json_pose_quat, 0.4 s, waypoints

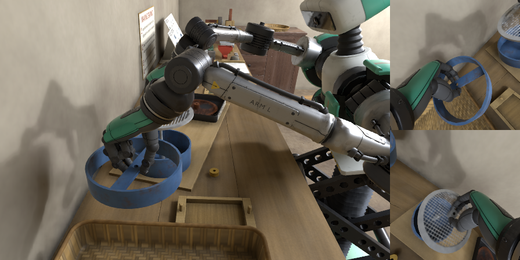R 599 192 175, -2 -1 -100, 99 14 -2, 15, tips 16 31 124, 23 62 125, 6 61 125, -10 42 56, -22 42 51. L 568 471 183, 1 0 -100, -100 10 -1, 19, tips 15 -30 124, 24 -64 125, 6 -64 125, -10 -43 56, -22 -42 51. Base. Camera 391 866 486, 15 -87 -48, -98 -18 2
{"right": {"position": [0.599, 0.192, 0.175], "rotation": [0.003, -0.656, -0.754, 0.009], "gripper": 0.015, "thumb": [0.016, 0.031, 0.124], "index": [0.023, 0.062, 0.125], "middle": [0.006, 0.061, 0.125], "ring": [-0.010, 0.042, 0.056], "little": [-0.022, 0.042, 0.051]}, "left": {"position": [0.568, 0.471, 0.183], "rotation": [0.004, -0.671, 0.741, -0.003], "gripper": 0.019, "thumb": [0.015, -0.030, 0.124], "index": [0.024, -0.064, 0.125], "middle": [0.006, -0.064, 0.125], "ring": [-0.010, -0.043, 0.056], "little": [-0.022, -0.042, 0.051]}, "base": [0.000, 0.000, 0.000]}

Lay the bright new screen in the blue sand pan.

{"right": {"position": [0.601, 0.204, 0.171], "rotation": [0.001, -0.650, -0.760, 0.000], "gripper": 0.001, "thumb": [0.017, 0.049, 0.118], "index": [0.022, 0.053, 0.122], "middle": [0.006, 0.052, 0.121], "ring": [-0.010, 0.042, 0.057]}, "left": {"position": [0.568, 0.470, 0.185], "gripper": 0.004, "thumb": [0.016, -0.048, 0.118], "index": [0.022, -0.055, 0.122], "middle": [0.006, -0.055, 0.121], "ring": [-0.011, -0.042, 0.056]}}
